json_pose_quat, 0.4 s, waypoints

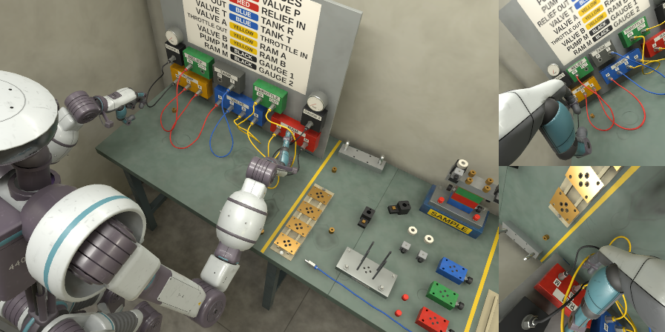R 792 -269 931, 97 23 -1, 1 -9 -100, 119, tips 22 -13 152, 33 129 154, 9 126 155. L 579 279 974, 34 -1 -94, -94 0 -34, 18, tips 24 -31 133, 25 -85 135, 9 -54 93. Base. Camera -68 -651 2067, 50 32 -80, 56 -83 2
{"right": {"position": [0.792, -0.269, 0.931], "rotation": [0.533, -0.576, 0.416, -0.459], "gripper": 0.119, "thumb": [0.022, -0.013, 0.152], "index": [0.033, 0.129, 0.154], "middle": [0.009, 0.126, 0.155]}, "left": {"position": [0.579, 0.279, 0.974], "rotation": [0.120, -0.695, 0.698, -0.125], "gripper": 0.018, "thumb": [0.024, -0.031, 0.133], "index": [0.025, -0.085, 0.135], "middle": [0.009, -0.054, 0.093]}, "base": [0.000, 0.000, 0.000]}

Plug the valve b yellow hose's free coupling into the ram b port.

{"right": {"position": [0.792, -0.268, 0.928], "gripper": 0.108, "thumb": [0.022, -0.005, 0.153], "index": [0.033, 0.122, 0.155], "middle": [0.009, 0.118, 0.155]}, "left": {"gripper": 0.019, "index": [0.025, -0.086, 0.135]}}
